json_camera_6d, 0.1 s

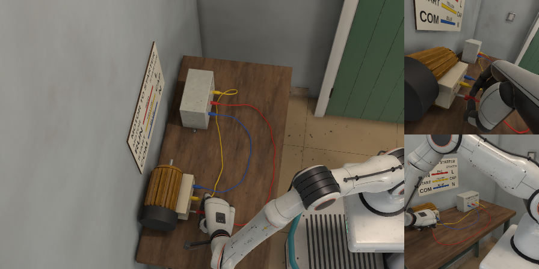R -2 279 1879, -30 12 95, 18 -97 18, 0, tips 23 50 154, 26 79 157, 9 64 91, -15 61 81, -31 59 73. Base. Camera 1848, -6 -45 -89
{"arm": {"position": [-0.002, 0.279, 1.879], "rotation": [-0.938, -0.221, -0.267, 0.176, -0.968, 0.181], "gripper": 0.000, "thumb": [0.023, 0.050, 0.154], "index": [0.026, 0.079, 0.157], "middle": [0.009, 0.064, 0.091], "ring": [-0.015, 0.061, 0.081], "little": [-0.031, 0.059, 0.073]}, "base": [0.000, 0.000, 0.000]}

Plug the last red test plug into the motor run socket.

{"arm": {"position": [-0.003, 0.279, 1.878], "rotation": [-0.938, -0.221, -0.268, 0.176, -0.968, 0.181], "gripper": 0.000, "thumb": [0.025, 0.057, 0.152], "index": [0.027, 0.073, 0.154], "middle": [0.009, 0.064, 0.091], "ring": [-0.015, 0.061, 0.080], "little": [-0.031, 0.060, 0.072]}, "base": [0.000, 0.000, 0.000]}
